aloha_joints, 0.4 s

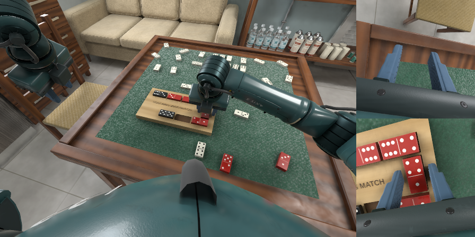R joints 63 21 -70 101 -133 101 81, 490 -60 34, 32 -7 -94, -21 -98 0, 39. L joints 112 71 -102 127 -103 99 132, 405 344 166, 27 31 -91, 95 -23 20, 41. Torso joints 256. Base. Head 5 50. Camera 106 7 444, 64 6 -77, 9 -100 0
[1.949, 1.234, -1.775, 2.212, -1.794, 1.721, 2.303, 0.37, 1.101, 0.360, -1.217, 1.755, -2.321, 1.760, 1.405, 0.35, 0.256, 0.000, 0.000, 0.000, 0.087, 0.877]

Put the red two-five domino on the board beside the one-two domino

[1.950, 1.234, -1.775, 2.211, -1.793, 1.722, 2.303, 0.37, 1.241, 0.454, -1.336, 1.950, -2.147, 1.785, 1.624, 0.37, 0.255, 0.000, 0.000, 0.000, 0.084, 0.874]
